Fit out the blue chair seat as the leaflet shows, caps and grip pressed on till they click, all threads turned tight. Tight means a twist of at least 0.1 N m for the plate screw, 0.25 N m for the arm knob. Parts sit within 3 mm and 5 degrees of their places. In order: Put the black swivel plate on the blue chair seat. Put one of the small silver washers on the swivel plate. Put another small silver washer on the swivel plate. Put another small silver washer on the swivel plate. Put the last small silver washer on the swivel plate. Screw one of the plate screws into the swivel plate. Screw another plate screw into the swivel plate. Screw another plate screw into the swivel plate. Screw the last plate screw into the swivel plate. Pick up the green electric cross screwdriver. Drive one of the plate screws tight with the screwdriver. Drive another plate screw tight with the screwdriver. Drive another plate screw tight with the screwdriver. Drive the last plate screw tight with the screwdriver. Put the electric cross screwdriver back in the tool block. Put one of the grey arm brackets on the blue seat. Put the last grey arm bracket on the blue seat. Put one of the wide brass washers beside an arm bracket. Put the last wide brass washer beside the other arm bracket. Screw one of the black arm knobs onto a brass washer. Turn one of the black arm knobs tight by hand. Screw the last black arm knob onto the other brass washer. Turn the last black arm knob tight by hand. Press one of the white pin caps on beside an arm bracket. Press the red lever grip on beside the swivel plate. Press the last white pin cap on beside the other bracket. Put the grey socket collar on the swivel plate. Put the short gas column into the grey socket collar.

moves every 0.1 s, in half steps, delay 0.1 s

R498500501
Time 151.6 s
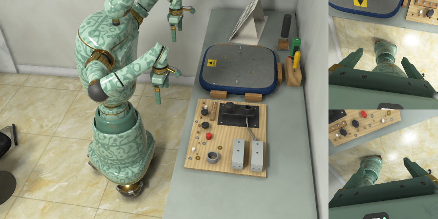C541 R483766577501600500471500404110e420737554 L503763696500600500472500404110e497711768

R490516498 L508510510500496500500
R478540494 L524526520500492500500
R460572488 L543546536500486500500
R445600484 L560564551500478500500
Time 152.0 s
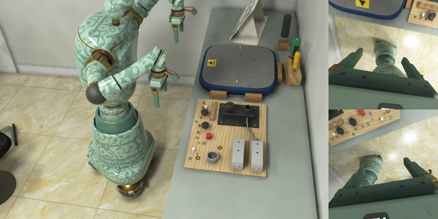C541 R479774576501600500471500404110e415743551 L508768700499600500477500403110e499715772

R438616483 L571576559500474500500
R436620481 L577582563499474498500
R436620481 L577584565499474498500
R436616481 L577582563501474497500
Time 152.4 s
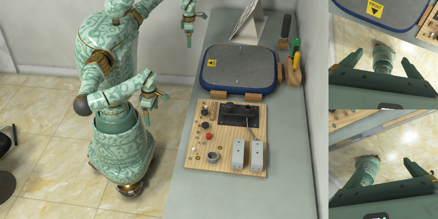C541 R468797572501600500471500404110e402753550 L521783711499600500493500400110e501725780

R444600485 L577580563501472497500
R456578488 L577580563502472499500
R474548494 L577582563500474500500
R490520496 L576580561499474498500
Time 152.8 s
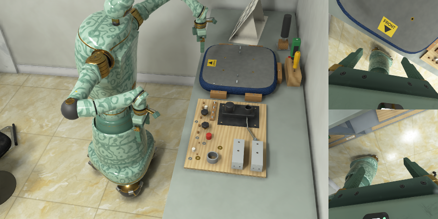C541 R457816570501600500471500404110e388758551 L537800724499600500513500401110e502736786

L564566553501478497500
R500498500501500502500 L550550542501482497500
L530530524499490498500
L513512510499496498500
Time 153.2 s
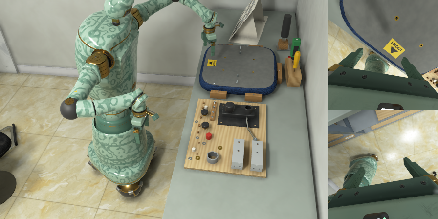C541 R457818569500600500471500404110e387759552 L550814735499600500528500404110e503746788

hold
hold
hold
hold
hold
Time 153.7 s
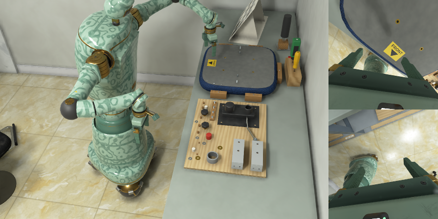C541 R457818569500600500471500404110e387759552 L550814735500600500528500404110e503746788

L499496498
hold
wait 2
B501499499
B503498495
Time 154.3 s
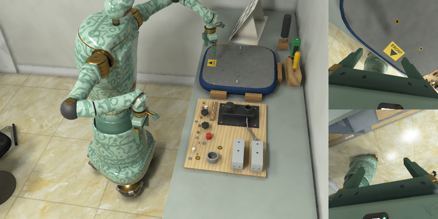C541 R457818569500600500471500404110e387759552 L550814735500600500528500404110e503746788

B507496489
B511494483
L500500500 B514491478
B517489473
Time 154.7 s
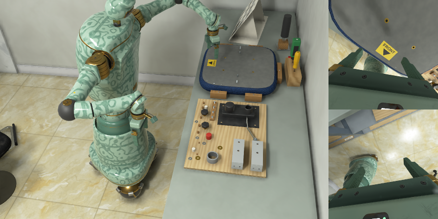C541 R454817563500600500467500406110e384759549 L556814724500600500524500403110e511746779

B519487470
B522486466
B524485463
B525484460
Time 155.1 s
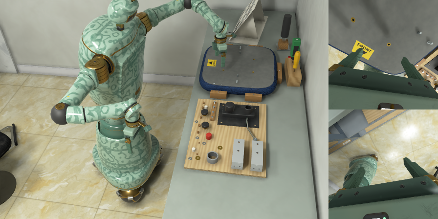C541 R449817552500600500459500409110e378759544 L563814704500600500515500401110e521746766

B526483458
B527482457
B527482458
B527482458
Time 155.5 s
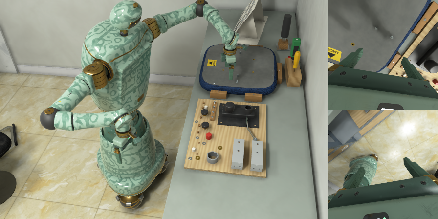C541 R438818534500600500447500415110e366759536 L573814669500600500501500400110e541746733

B526483459
B524484461
B523485463
B521487467
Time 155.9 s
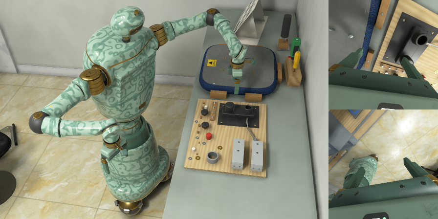C541 R429818522500600500438500421110e358759532 L577814642500600500491500400110e551746712

B518489471
B515490476
B512492481
B509494486
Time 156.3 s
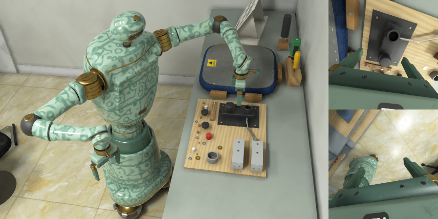C541 R420818513500600500431500427110e349759529 L577814620500600500482500402110e559746689

B506497491
hold
hold
hold
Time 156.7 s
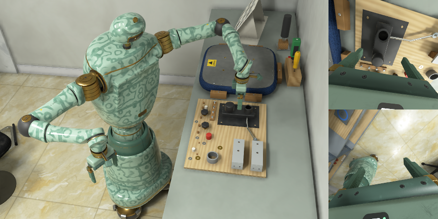C541 R418818512500600500430500428110e348759528 L578814616500600500481500402110e560746685

hold
hold
L502520507
L503536513500498500500
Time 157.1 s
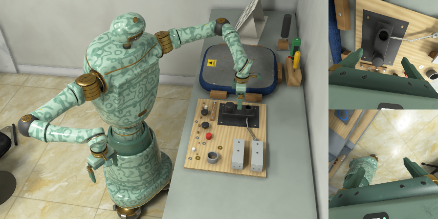C541 R418818512500600500430500428110e348759528 L578815616500600500481500402110e560746685

L502530510
hold
hold
L499498502
hold
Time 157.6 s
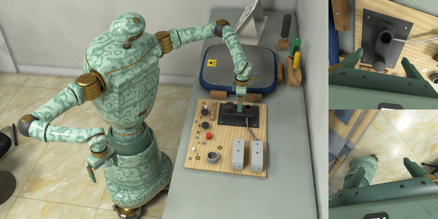C541 R418818512500600500430500428110e348759528 L578819617500600500482500402110e560748686

hold
L497524503500500500474
L495552506
L495570506500502500500
L497570503
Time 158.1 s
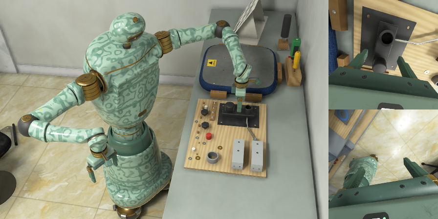C541 R418818512500600500430500428110e348759528 L578826618500600500481500402084e561752686

L499562502
L500546500
L500524500
hold
